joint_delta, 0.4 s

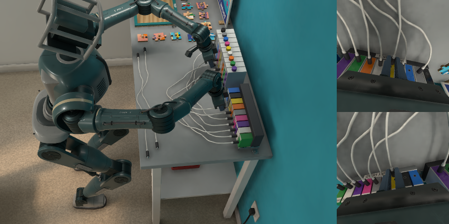R joints 102 16 -109 67 -88 67 -129, 633 -92 53, 33 0 -94, -1 100 0, 11. L joints 98 27 -102 72 85 -71 47, 635 163 53, 34 0 -94, -1 100 0, 11. Torso joints 262. Base. Camera 260 -1014 1348, 9 57 -81, 99 -11 3

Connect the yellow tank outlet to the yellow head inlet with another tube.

R496491504474505503482489 L497490503478503499488489 B500500500
